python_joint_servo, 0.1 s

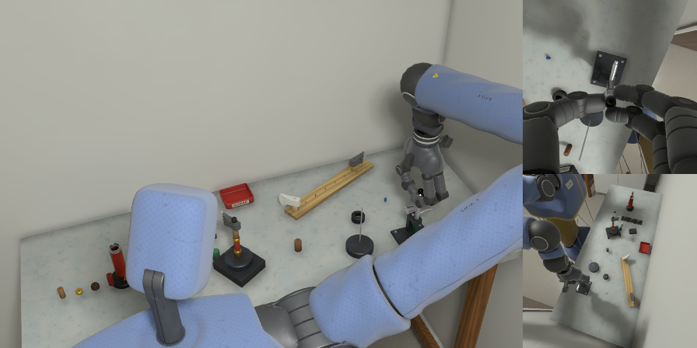R joints 16 125 -20 120 -72 27 -76, 446 -674 151, 0 0 -100, -98 -17 0, 1, tips 0 -15 159, 15 14 161, -15 5 158. Torso joints 542. Base. Camera -548 7 1211, 74 -21 -64, -32 -95 -5
arm.servo_j([0.283, 2.174, -0.342, 2.102, -1.249, 0.479, -1.325])
arm.gripper.move(0.001)
arm.move_thumb(0.000, -0.015, 0.159)
arm.move_index(0.015, 0.014, 0.161)
arm.move_middle(-0.015, 0.005, 0.158)
torso.move(0.542)
base.move(0.000, 0.000, 0.000)

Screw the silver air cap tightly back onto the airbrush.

arm.servo_j([0.289, 2.146, -0.322, 2.097, -1.287, 0.469, -0.918])
arm.gripper.move(0.000)
arm.move_thumb(0.000, -0.009, 0.157)
arm.move_index(0.015, 0.004, 0.156)
arm.move_middle(-0.015, 0.005, 0.157)
